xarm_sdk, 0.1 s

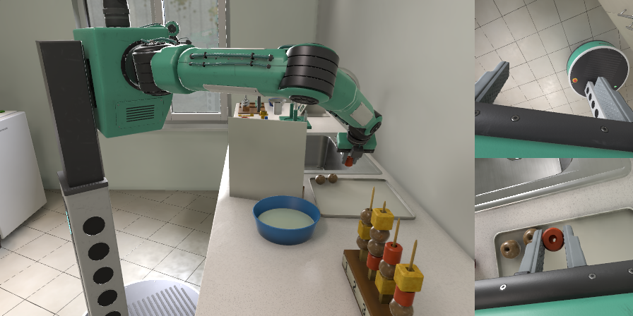R 642 -427 1005, 36 44 -82, 78 -63 0, 24. L 443 515 1217, 0 0 -100, 0 -100 0, 110. Base. Camera -229 -1082 1409, 51 78 -36, 84 -55 -1
right.set_servo_cartesian([642.3, -426.6, 1005.2, 179.7, -35.0, 51.2])
right.set_gripper_position(185)
left.set_servo_cartesian([442.5, 514.6, 1216.7, 179.9, 0.1, 0.0])
left.set_gripper_position(850)
base.move(0.0, 0.0, 0.0)

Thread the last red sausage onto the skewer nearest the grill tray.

right.set_servo_cartesian([600.6, -459.0, 1036.6, 179.7, -35.0, 42.7])
right.set_gripper_position(169)
left.set_servo_cartesian([441.8, 514.4, 1217.1, 180.0, 0.0, 0.0])
base.move(0.0, 0.1, 0.0)
